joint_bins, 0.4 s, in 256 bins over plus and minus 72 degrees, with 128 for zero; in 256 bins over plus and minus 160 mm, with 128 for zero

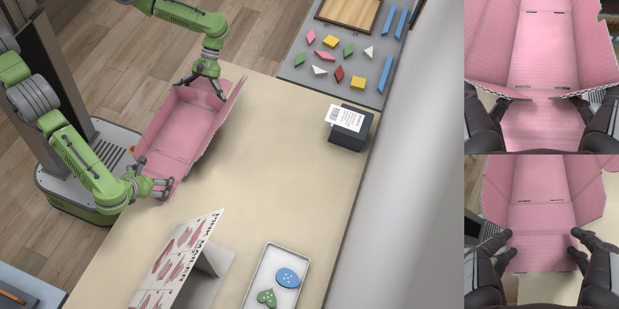R joints 23 19 35 18 74 -112 7, 526 -224 29, 0 67 -75, 100 0 0, 94, tips 18 -55 147, 18 55 146, -18 53 147, -18 -53 147. L joints 9 2 49 26 72 -101 17, 525 107 28, 3 -65 -76, -100 -3 -2, 126, tips 18 98 132, 18 -104 128, -18 -52 147, -18 57 145. Torso joints 785. Base. Camera 971 -721 1179, -19 50 -85, 92 39 2

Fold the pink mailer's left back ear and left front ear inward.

128 128 128 128 128 128 128 190 128 128 128 128 128 128 128 129 128 128 128 128 128 129 128 128 128 128 129 255 128 128 128 128 128 128 128 122 125 128 128 128 128 128 128 128
